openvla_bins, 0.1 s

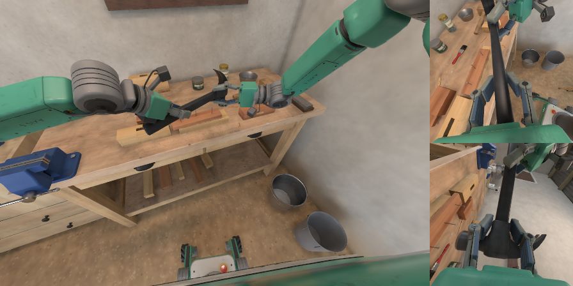R 6 -171 504, -100 -2 4, -2 -66 -75, 33. L -97 -97 448, 55 1 83, 70 53 -48, 21. Base. Camera 988, 0 -65 -76

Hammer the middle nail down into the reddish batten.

128 129 128 129 129 126 161 128 128 128 128 128 128 0 128 128 128
